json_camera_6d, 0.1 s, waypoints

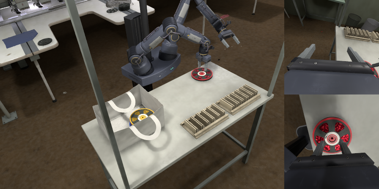R 473 -211 1755, 11 76 64, 59 46 -66, 52. L 705 -392 1741, 47 83 -30, -85 33 -41, 110. Base. Camera 1051, -11 -76 -63
{"right": {"position": [0.473, -0.211, 1.755], "rotation": [0.799, -0.450, 0.398, 0.591, 0.465, -0.660], "gripper": 0.052}, "left": {"position": [0.705, -0.392, 1.741], "rotation": [0.238, -0.445, -0.863, -0.850, 0.334, -0.407], "gripper": 0.110}, "base": [0.000, 0.000, 0.000]}

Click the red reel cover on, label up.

{"right": {"position": [0.474, -0.211, 1.756], "rotation": [0.799, -0.450, 0.398, 0.591, 0.465, -0.660], "gripper": 0.052}, "left": {"position": [0.719, -0.398, 1.737], "rotation": [0.164, -0.443, -0.881, -0.841, 0.404, -0.359], "gripper": 0.110}, "base": [0.000, 0.001, 0.000]}
